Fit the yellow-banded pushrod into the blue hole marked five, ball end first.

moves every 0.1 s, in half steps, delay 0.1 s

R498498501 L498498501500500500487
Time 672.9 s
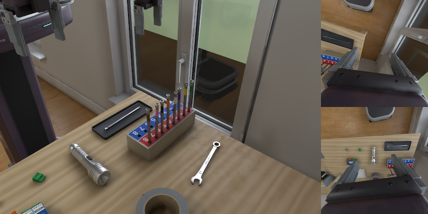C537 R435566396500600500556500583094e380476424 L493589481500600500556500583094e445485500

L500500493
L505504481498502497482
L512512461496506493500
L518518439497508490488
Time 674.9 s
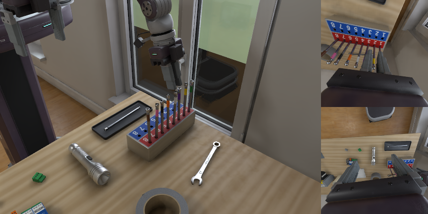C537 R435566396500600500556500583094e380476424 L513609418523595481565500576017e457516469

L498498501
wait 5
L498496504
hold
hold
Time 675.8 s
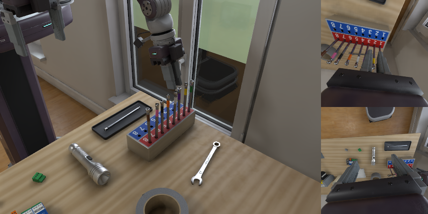C537 R435566396500600500556500583094e380476424 L513609418523595480565500576017e457516469

hold
L504496495
L511494491
L517496486
L519498485
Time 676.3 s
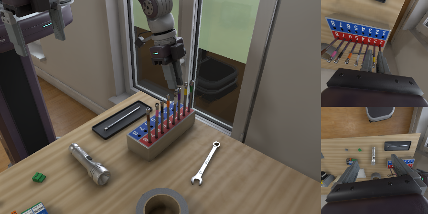C537 R435566396500600500556500583094e380476424 L515608417523595480565500576017e457517469

L521498484
L519498485
L515496487
L512498489
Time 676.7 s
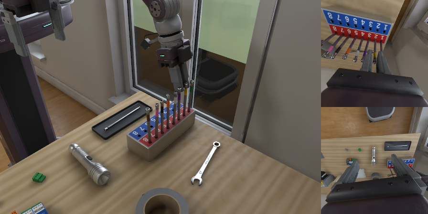C537 R435566396500600500556500583094e380476424 L519608414523595480565500576017e459523467

L508498493
hold
hold
L497496502499500498483
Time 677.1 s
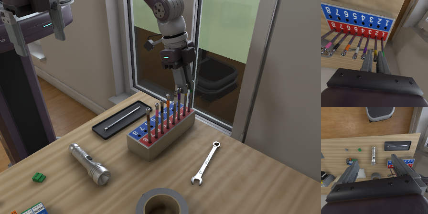C537 R435566396500600500556500583094e380476424 L521608412523595480565500576017e460526466

hold
L498498501
hold
hold
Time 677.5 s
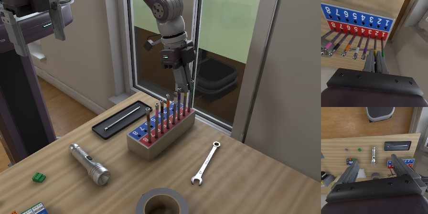C537 R435566396500600500556500583094e380476424 L521608412524595480565500576009e460526466

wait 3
L499488503
L498476501
L498460501
L498450501
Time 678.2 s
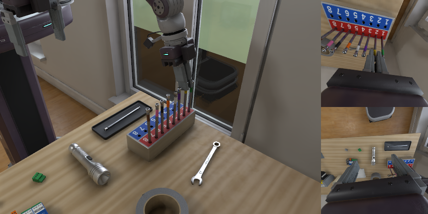C537 R435566396500600500556500583094e380476424 L521605412524595480565500576009e460524467

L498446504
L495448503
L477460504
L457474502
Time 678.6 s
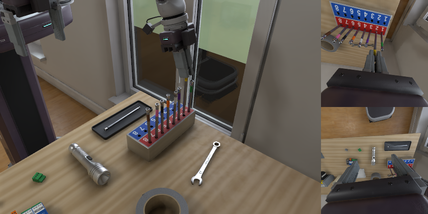C537 R435566396500600500556500583094e380476424 L521595412524595480565500576009e458519468

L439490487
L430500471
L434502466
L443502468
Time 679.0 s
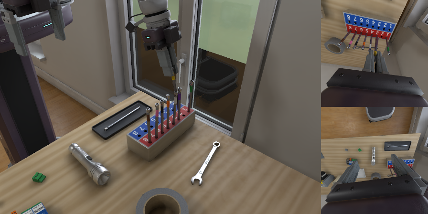C537 R435566396500600500556500583094e380476424 L508593409525595481565498576010e452511467

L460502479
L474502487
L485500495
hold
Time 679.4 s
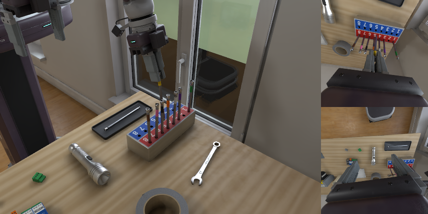C537 R435566396500600500556500583094e380476424 L501594404524595480565499576010e447510464

hold
hold
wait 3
L499498503500500504500
L499498503502500508500
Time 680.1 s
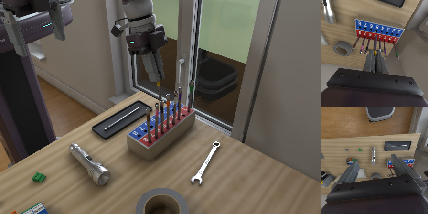C537 R435566396500600500556500583094e380476424 L501594404523595480565500576009e447509464

L499500503504500511500
L498502504507500512500
L498500504506500510500
L497498502502500508500
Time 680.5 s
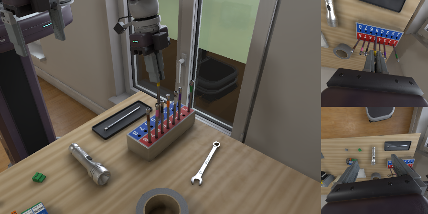C537 R435566396500600500556500583094e380476424 L500595404515598484565502576009e449513463

hold
hold
hold
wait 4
L499504503
